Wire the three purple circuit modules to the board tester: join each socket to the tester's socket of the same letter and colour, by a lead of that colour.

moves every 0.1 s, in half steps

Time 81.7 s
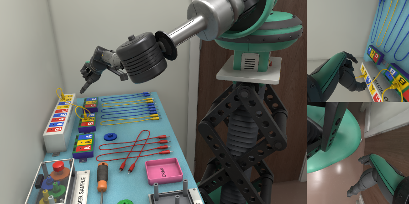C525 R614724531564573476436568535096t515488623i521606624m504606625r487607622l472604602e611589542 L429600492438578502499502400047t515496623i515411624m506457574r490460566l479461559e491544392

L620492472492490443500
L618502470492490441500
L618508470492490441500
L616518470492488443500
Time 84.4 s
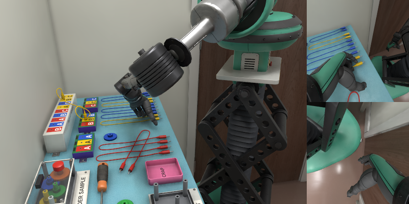C525 R614724531564573476436568535096t515488623i521606624m504606625r487607622l472604602e611589542 L495631474547587487511480403048t515496623i515410624m506457574r490460566l479461560e499550384

L505502452
L505502448
L505500452
L504492474i500502500
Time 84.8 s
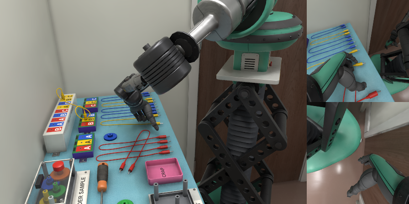C525 R614724531564573476436568535096t515488623i521606624m504606625r487607622l472604602e611589542 L496631464547588487512480403048t515496623i515410624m506457574r490460566l479461560e502546378

L500482504
L493476550498498498500i500501500e478508527
L489476583
L488484589500498500500i500499500
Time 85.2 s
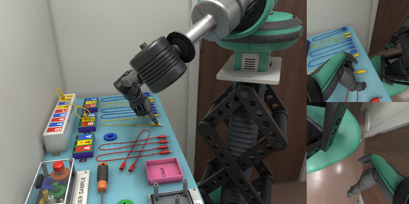C525 R614724530564573476436568536096t515488623i521606624m504606625r487607622l472604602e611589542 L496627470547587487512479403047t515496623i515411624m506457574r490460566l479461560e499547383

L493494576
L495500542500498500500
L499500514
hold
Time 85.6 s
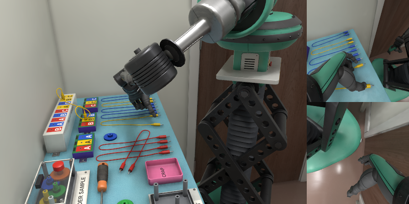C525 R614724531564573476436568535096t515488623i521606624m504606625r487607622l472604602e611589542 L494626483548587487513479403047t515496623i515411624m506457574r490460566l479461560e496551390

hold
hold
hold
L500510500
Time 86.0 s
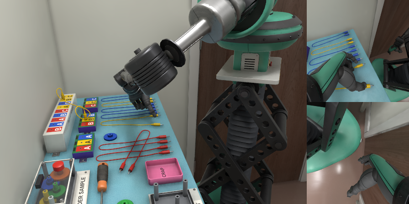C525 R614724531564573476436568535096t515488623i521606624m504606625r487607622l472604602e611589542 L494626483548587488513479403047t515496623i515411624m506457574r490460566l479461560e496551390

L500520498
L502524498
L500520498
L500512494
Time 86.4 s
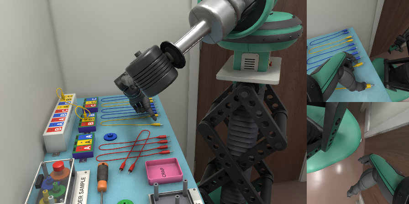C525 R614724530564573476436568535096t515488623i521606624m504606625r487607622l472604602e611589542 L494630482548587488513479403047t515496623i515411624m506457574r490460566l479461560e496553390

L501504488
L503500480
L503500478500498500500
L503500486
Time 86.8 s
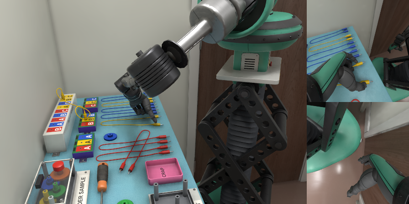C525 R614724531564573476436568535096t515488623i521606624m504606625r487607622l472604602e611589542 L495631479548587488514479403048t515496623i515410624m506457574r490460566l479461560e497552388

Li500501500
hold
Li499501500
Lt500499499i500503496
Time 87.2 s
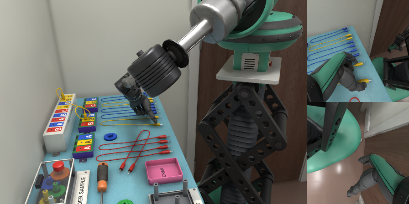C525 R614724531564573476436568535096t515488623i521606624m504606625r487607622l472604602e611589542 L495631478548587488514479403047t515496623i515411624m506457574r490460566l479461560e498552387

L502506506t500495493i500505492
L501510512i500504492
L501512514t500497494i500504493
L501510510t500495491i500504492
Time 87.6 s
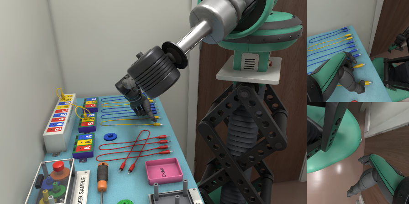C525 R614724530564573476436568535096t515488623i521606624m504606625r487607622l472604602e611589542 L495632480548587488514479403040t515491617i515417616m506457574r490460566l479461560e497553389

L503510508504500502500t500495492i501504493
L501512508510500503500t500495493i501504496
L499510508512500503500t501496496i501505498
L500508506512500501500t501495498
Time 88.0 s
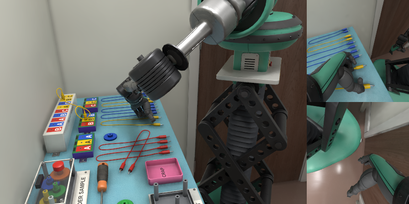C525 R614724531564573476436568535096t515488623i521606624m504606625r487607622l472604602e611589542 L495635482547588493514484402029t516484607i516423608m506457574r490460566l479461560e498555390

L502506506512500501500t501496499i501505500
L499506508512500503500t500495500i500505501
L499506508512500503500t500496500i500505501
L501506508510500501500i500505500
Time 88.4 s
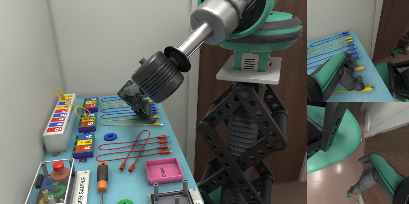C525 R614724531564573476436568535096t515488623i521606624m504606625r487607622l472604602e611589542 L495636484545589500514493401021t517479607i517430608m506457574r490460566l479461560e500556389

L502506506510500501500t500498500i501506500
L502506506512500501500t500498500i501506500
L500504504t501496500i501505500
Lt500496500i500505500
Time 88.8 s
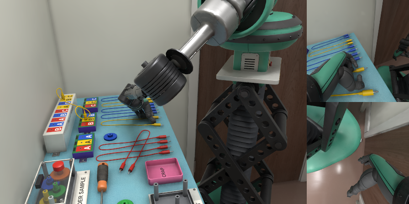C525 R614724530564573476436568535096t515488623i521606624m504606625r487607622l472604602e611589542 L495637486545589506514500401014t518476606i518437608m506457574r490460566l479461560e501558389

Lt500495500i501505500
Lt500496500i501505500
Lt500496500i501505500
Lt499496500i500505500
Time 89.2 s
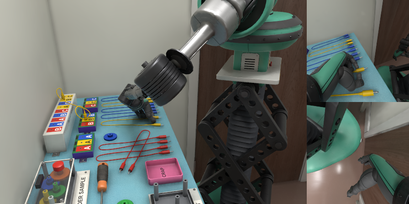C525 R614724531564573476436568535096t515488623i521606624m504606625r487607622l472604602e611589542 L495637486545589506514500401006t518471606i519443608m506457574r490460566l479461560e501558389

Lt499495500i500505500
Lt499495500i500502500
Lt500498499i501502498m500500499l500500499
Lt500496498i501505497m500500497r500500497l500500498
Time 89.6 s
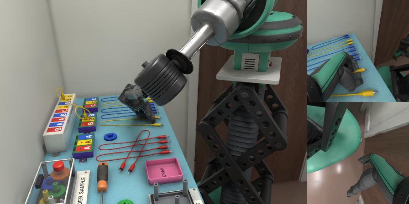C525 R614724530564573476436568535096t515488623i521606624m504606625r487607622l472604602e611589542 L495637486545589506514500401002t518468607i519445608m507457574r490460566l479461560e501558389

Lt500494496i501507495l501500497
Lt500495497i501507496m500500497r500500497
L500500500m500500497r500500497l501499497
L500490500500500502500t500497498i501506497m500500497r500500497
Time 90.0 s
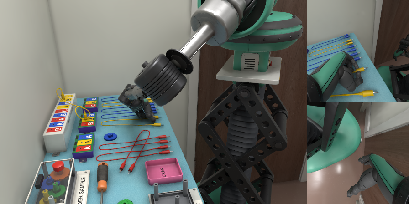C525 R614724530564573476436568535096t515488623i521606624m504606625r487607622l472604602e611589542 L495637486545589506514500401000t518466606i519445608m507456570r490460562l479461556e501558389

L500476500500500504500t500498498i501505497m500500497r500500497l500500498
L496458504499500510500t500500499i501504498m500500497r500500497l500500498
L488444507499500520500t499500499m500500497r499499498
L473432514500502532500m500499498l500499499e485460487
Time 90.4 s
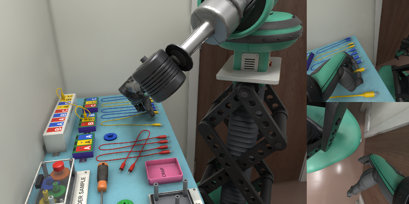C525 R614724531564573476436568535096t515488623i521606624m504606625r487607622l472604602e611589542 L494630486537593506514501401001t518467606i519445608m507456566r490460559l479460553e500553386

L461426521499504540500i500503498r499498499
L442426530499502544500t500498499i501504498
L430434535499502548500t500499499i501503498
L419444539499502552500
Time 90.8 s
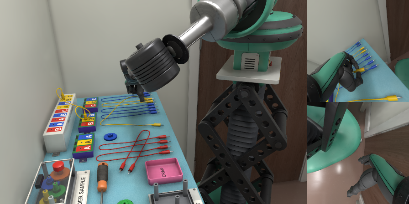C525 R614724530564573476436568535096t515488623i521606624m504606625r487607622l472604602e611589542 L481615492507600505511504401002t518467606i519445608m507455565r490458558l479459553e496548386

L413454540499504552500
L411464544499504552500
L409472544499502552500t500498499i500504498
L405480544499502552500t500497498i500505497m500500499r500499499l500499499
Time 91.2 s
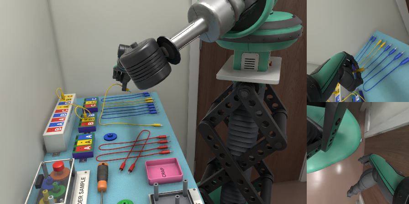C525 R614724531564573476436568535096t515488623i521606624m504606625r487607622l472604602e611589542 L461607501470595504507506400002t518467606i519445608m507455565r490458558l479459553e492549394

L405488542499502552500t500496498m500500498
L405496542499504552500i501506497r500499498l500499499e489520547
L403502542499504552500t500496497i501507496l500500499e493524550
L401512542498504554500e500534556
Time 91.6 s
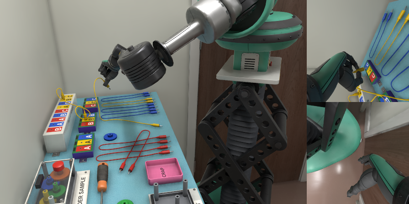C525 R614724531564573476436568535096t515488623i521606624m504606625r487607622l472604602e611589542 L442604509441581504503507400001t518466606i519445608m507455563r490457557l478458552e490554404

L405524540499502552500e510544559
L420538533499502548500
L436548524499502542500
L459554511500502532500
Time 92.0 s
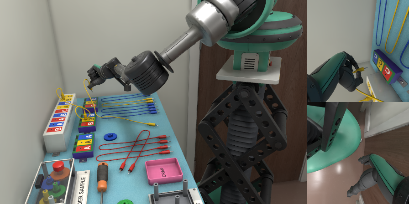C525 R614724531564573476436568535096t515488623i521606624m504606625r487607622l472604602e611589542 L421610517415553504499506400001t519466606i519445608m507455563r490457556l478458551e493563416

L482552503501502522500
L496542498499502512500
L500530498t499498498i501506497m500499499
L500514500500500504500t499500499i501504498
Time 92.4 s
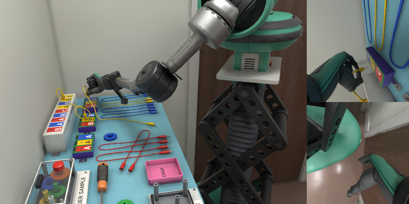C525 R614724531564573476436568535096t515488623i521606624m504606625r487607622l472604602e611589542 L418618517410544505497505400001t518466606i519445608m507455563r490457556l478458551e499571421

Lm500500501r500500501
L500502498m500501502l501501501
Lm500501503r500501502
Li500503499l501500501
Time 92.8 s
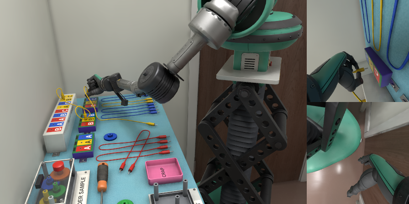C525 R614724531564573476436568535096t515488623i521606624m504606625r487607622l472604602e611589542 L418618518410543505497505400002t518467606i519445608m507456565r490458557l478459552e500572421

hold
hold
hold
L500504502
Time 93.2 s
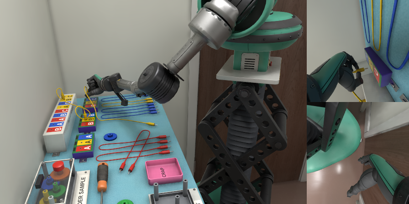C525 R614724531564573476436568535096t515488623i521606624m504606625r487607622l472604602e611589542 L418618517410543505497505400002t518467606i519445608m507456566r490458558l479459553e500572421

L502510502
L502512502
L502510502
L500510500
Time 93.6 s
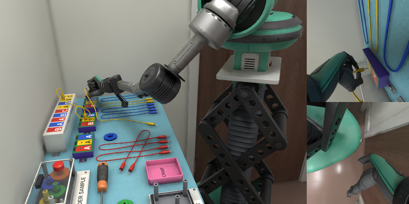C525 R614724531564573476436568535096t515488623i521606624m504606625r487607622l472604602e611589542 L418621518410543505497505400002t518467606i519445608m507456566r490458558l479459553e502573423

L500510500
L500506500
hold
hold
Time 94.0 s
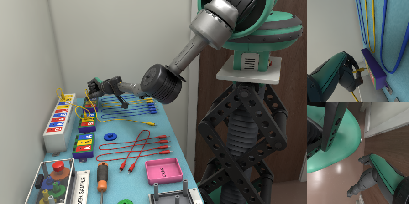C525 R614724531564573476436568535096t515488623i521606624m504606625r487607622l472604602e611589542 L418622518410543505497505400002t518467606i519445608m507456566r490458558l479459553e502574424

hold
hold
L500508498t500497498i501506496m500500501r500500501l500501501
L500514498t500493496i502510494m499500500
